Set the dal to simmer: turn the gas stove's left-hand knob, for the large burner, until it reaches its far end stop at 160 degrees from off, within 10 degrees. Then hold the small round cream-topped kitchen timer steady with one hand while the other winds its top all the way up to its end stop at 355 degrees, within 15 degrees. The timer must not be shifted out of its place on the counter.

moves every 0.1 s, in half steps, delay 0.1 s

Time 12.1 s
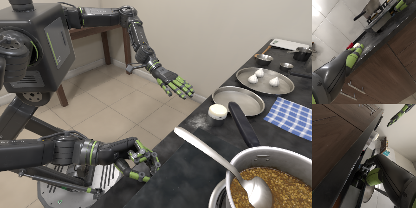C537 R497599313577514438562507578003t516540622i524558624m507557623r490541557l479541551e396545286 L514612407532591473439541568028t555396575i527359601m505347602r483355597l461379588e461554506

R500500500466490527500t502523489r499501499l500501499
R500500498455486534500
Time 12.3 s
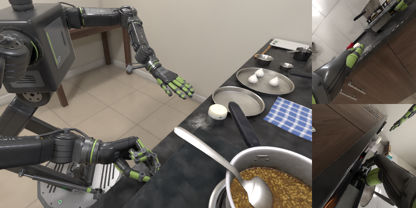C537 R497599313578514439557526578003t517540622i523558624m507557624r490541556l478542551e395544286 L514612407532591473439541568028t555396575i527359601m505347602r483355597l461379588e461554506

R500500498449484538500
R500498498447482538500i498488495r500502500
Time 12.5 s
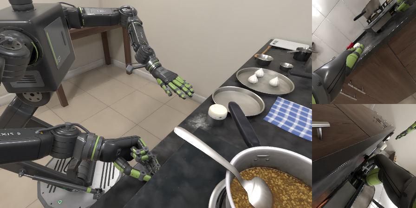C537 R497599313579514440550543575003t517540622i524559624m507557624r490541556l478542551e395542286 L514612407532591473439541568028t555396575i527359601m505347602r483355597l461379588e461554506

R500498498442482541500
R500498498438482543500
